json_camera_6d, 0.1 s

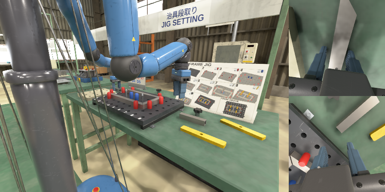R 171 -8 669, -1 96 28, 28 27 -92, 42. L -250 -61 1227, 0 96 29, 77 -19 61, 42. Base. Camera 306, 0 -96 -29
{"right": {"position": [0.171, -0.008, 0.669], "rotation": [0.960, -0.070, 0.272, 0.281, 0.271, -0.921], "gripper": 0.042}, "left": {"position": [-0.250, -0.061, 1.227], "rotation": [-0.639, -0.218, 0.738, 0.770, -0.186, 0.611], "gripper": 0.042}, "base": [0.000, 0.000, 0.000]}

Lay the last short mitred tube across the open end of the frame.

{"right": {"position": [0.182, -0.004, 0.662], "rotation": [0.996, 0.027, -0.081, -0.085, 0.280, -0.956], "gripper": 0.042}, "left": {"position": [-0.250, -0.062, 1.227], "rotation": [-0.639, -0.218, 0.738, 0.770, -0.186, 0.611], "gripper": 0.042}, "base": [0.000, 0.000, 0.000]}
